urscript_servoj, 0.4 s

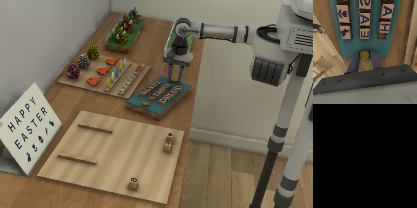R joints 105 86 -94 109 -96 87 -82, 543 -367 848, 0 0 -100, 100 -8 0, 32. Torso joints 639. Base. Camera 466 1363 1661, 7 -88 -48, -98 -15 13
servoj([1.8324, 1.4942, -1.6401, 1.8940, -1.6686, 1.5254, -1.4251])
rq_move(182)
set_torso([0.639])
set_base([0.000, 0.000, 0.0000])

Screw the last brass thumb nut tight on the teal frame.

servoj([1.8312, 1.5469, -1.6494, 1.8957, -1.6186, 1.4990, -2.3033])
set_torso([0.627])
set_base([0.000, 0.000, -0.0002])
